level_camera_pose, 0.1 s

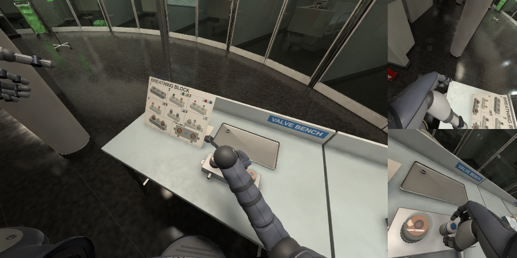R 174 575 309, 0 100 0, 81 0 58, 25, tips 14 18 125, 16 74 125, 6 43 69, -10 40 61, -21 40 55. L -364 151 311, 35 65 67, 90 -43 -6, 96, tips 15 12 123, 21 -106 124, 4 -106 125, -13 -107 122, -28 -104 102. Base. Camera 659, 0 73 68, 100 0 0
R544644327500600500581500558025t500500500i500500500m500500500r500500500l500500500 L409538328535565567590457494096t500500500i500500500m500500500r500500500l500500500 B500500500

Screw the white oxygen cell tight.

R544644327500600500577500564025i499501500m500501504r500500502l500500504
